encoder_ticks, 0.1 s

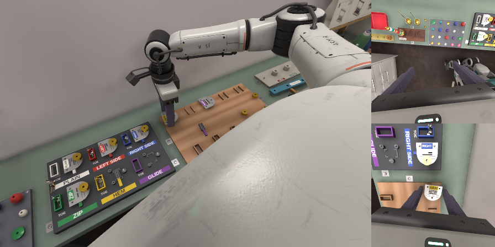R joints 79 52 -92 96 -98 81 -25, 478 -282 23, 0 0 -100, 93 -36 0, 66. L joints -1 120 14 105 122 -94 20, 357 421 304, 0 0 -100, 0 -100 0, 128. Torso joints 359. Base. Head -42 52. Camera 126 -50 511, 46 -41 -79, -67 -74 0
2946,2640,1007,3135,935,2966,1764,66,2042,3410,2210,3244,3438,980,2279,128,359,0,0,2048,1569,2641

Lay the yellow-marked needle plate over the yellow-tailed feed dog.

2942,2639,1006,3133,932,2961,1764,66,2042,3410,2211,3244,3438,980,2279,128,359,0,0,2048,1569,2641
